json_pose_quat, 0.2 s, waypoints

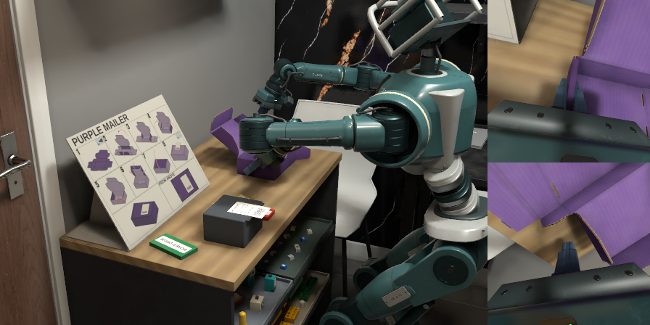R 601 -121 877, 38 25 -89, 12 94 32, 0. L 513 80 800, 71 6 -70, 9 -100 0, 9. Base. Camera -313 1514 1489, 47 -80 -37, -86 -51 -1
{"right": {"position": [0.601, -0.121, 0.877], "rotation": [0.180, 0.090, 0.969, 0.146], "gripper": 0.000}, "left": {"position": [0.513, 0.080, 0.800], "rotation": [0.019, -0.921, -0.039, -0.387], "gripper": 0.009}, "base": [0.000, 0.000, 0.000]}

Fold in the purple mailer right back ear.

{"right": {"position": [0.604, -0.124, 0.855], "rotation": [0.225, 0.031, 0.964, 0.137]}, "left": {"position": [0.513, 0.081, 0.795], "rotation": [0.021, -0.918, -0.041, -0.394], "gripper": 0.000}}
